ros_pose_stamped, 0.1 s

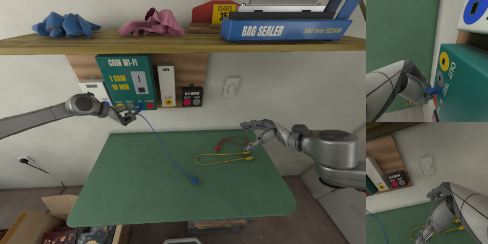R 469 -271 284, 25 70 -67, 94 -33 0, 104, tips 9 -10 133, 25 112 135, 6 113 135, -11 113 131. L 675 195 278, 60 -80 -6, 7 -3 100, 1, tips 16 -38 134, 20 -61 136, 7 -49 67, -11 -47 60. Base. Head -3 42. Camera 135 -5 672, 74 -4 -67, -5 -100 0
right_pose: {position: {x: 0.4689, y: -0.2715, z: 0.2842}, orientation: {x: -0.745, y: -0.528, z: -0.333, w: 0.235}}
right_gripper: {position: 0.1037}
right_thumb: {thumb_x: 0.0088, thumb_y: -0.0100, thumb_z: 0.1331}
right_index: {index_x: 0.0249, index_y: 0.1123, index_z: 0.1349}
right_middle: {middle_x: 0.0065, middle_y: 0.1127, middle_z: 0.1353}
right_ring: {ring_x: -0.0114, ring_y: 0.1131, ring_z: 0.1313}
left_pose: {position: {x: 0.6745, y: 0.1952, z: 0.2782}, orientation: {x: 0.687, y: 0.244, z: 0.205, w: 0.653}}
left_gripper: {position: 0.0007}
left_thumb: {thumb_x: 0.0164, thumb_y: -0.0378, thumb_z: 0.1345}
left_index: {index_x: 0.0196, index_y: -0.0610, index_z: 0.1362}
left_middle: {middle_x: 0.0068, middle_y: -0.0486, middle_z: 0.0672}
left_ring: {ring_x: -0.0110, ring_y: -0.0470, ring_z: 0.0604}
base: {forward: 0.0000, left: 0.0000, turn_left: 0.000}
head: {pan: -0.054, tilt: 0.734}

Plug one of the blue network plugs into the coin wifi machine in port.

right_pose: {position: {x: 0.4697, y: -0.2716, z: 0.2838}, orientation: {x: -0.745, y: -0.528, z: -0.333, w: 0.235}}
right_ring: {ring_x: -0.0114, ring_y: 0.1130, ring_z: 0.1314}
left_pose: {position: {x: 0.6754, y: 0.1951, z: 0.2774}, orientation: {x: 0.687, y: 0.244, z: 0.205, w: 0.653}}
left_gripper: {position: 0.0004}
left_thumb: {thumb_x: 0.0174, thumb_y: -0.0648, thumb_z: 0.1235}
left_index: {index_x: 0.0226, index_y: -0.0340, index_z: 0.1222}
left_middle: {middle_x: 0.0068, middle_y: -0.0487, middle_z: 0.0677}
left_ring: {ring_x: -0.0110, ring_y: -0.0472, ring_z: 0.0600}
